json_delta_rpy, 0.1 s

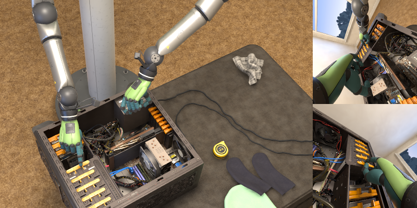R 664 -55 644, 19 2 -98, 98 9 19, 0, tips 33 78 95, 29 111 121, 5 40 64, -10 37 59, -22 38 55. L 562 177 772, 36 23 -90, -51 86 1, 32, tips 16 -14 108, 16 -79 109, 6 -43 74, -10 -40 66, -21 -39 59. Camera 1533 134 2211, -57 6 -82, 3 100 5

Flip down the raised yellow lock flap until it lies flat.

{"right": {"position": {"x": -1.0, "y": -0.2, "z": -2.0}}}
